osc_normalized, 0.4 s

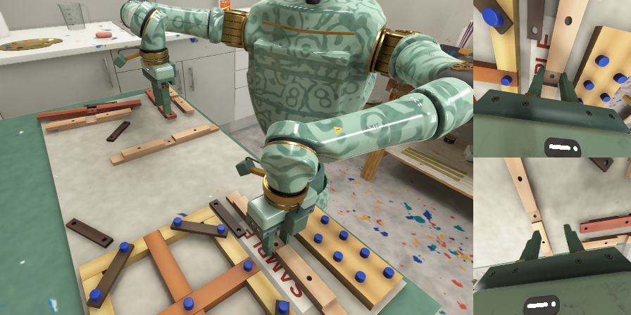R 425 -278 111, 0 0 -100, -40 -92 0, 46. L 606 165 24, 0 0 -100, -90 43 0, 30. Base. Camera 912 264 454, -68 -42 -60, -53 85 1

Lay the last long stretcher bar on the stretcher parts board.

[0.000, 0.000, 0.000, 0.000, 0.000, 0.000, 0.17, -0.007, -0.017, 0.173, 0.000, 0.003, -0.033, 1.00, 0.000, 0.000, 0.000]
